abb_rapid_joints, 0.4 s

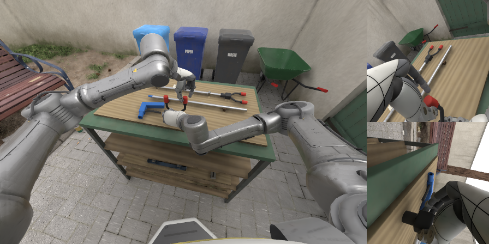R joints 62 44 -88 125 -9 -68 24, 609 -25 918, 84 -22 -50, 27 96 2, 33, tips 14 23 134, 26 73 136, 8 73 136, -11 47 60. L joints 73 32 -53 113 63 -77 36, 601 -76 1031, 0 -3 -100, -60 80 -2, 19, tips 15 -26 134, 17 -75 135, 7 -48 71, -11 -45 64. Torso joints 672. Base. Camera 136 -9 1371, 68 -8 -73, -12 -99 0
T_ROB_R: MoveAbsJ [61.7,43.9,-87.7,125.4,-8.7,-68.3,23.8], vmax, fine, tool0;
T_ROB_R: g_MoveTo 33.5;
T_ROB_R: Set_thumb [14.1,23.3,134.1];
T_ROB_R: Set_index [25.5,72.8,136.0];
T_ROB_R: Set_middle [7.6,73.2,135.6];
T_ROB_R: Set_ring [-10.8,46.6,59.6];
T_ROB_L: MoveAbsJ [72.7,32.0,-52.8,113.0,62.6,-77.4,36.5], vmax, fine, tool0;
T_ROB_L: g_MoveTo 19.0;
T_ROB_L: Set_thumb [14.5,-25.9,133.8];
T_ROB_L: Set_index [16.8,-74.7,135.3];
T_ROB_L: Set_middle [7.4,-47.5,70.8];
T_ROB_L: Set_ring [-11.1,-45.2,63.9];
Set_torso [672.4];
Set_base [0.0,0.0,0.0];

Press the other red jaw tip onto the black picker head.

T_ROB_R: MoveAbsJ [61.7,43.8,-87.7,125.4,-8.7,-68.4,23.7], vmax, fine, tool0;
T_ROB_R: g_MoveTo 18.2;
T_ROB_R: Set_thumb [19.1,61.5,120.5];
T_ROB_R: Set_index [23.0,51.8,129.0];
T_ROB_R: Set_middle [6.1,54.5,128.1];
T_ROB_R: Set_ring [-10.8,46.6,59.5];
T_ROB_L: MoveAbsJ [80.5,25.9,-52.2,96.7,77.0,-82.9,30.9], vmax, fine, tool0;
T_ROB_L: g_MoveTo 20.3;
T_ROB_L: Set_thumb [14.6,-25.1,133.8];
T_ROB_L: Set_index [16.6,-75.8,135.3];
T_ROB_L: Set_middle [6.8,-47.7,77.3];
T_ROB_L: Set_ring [-11.1,-44.0,70.2];
Set_base [0.0,-0.1,0.0];
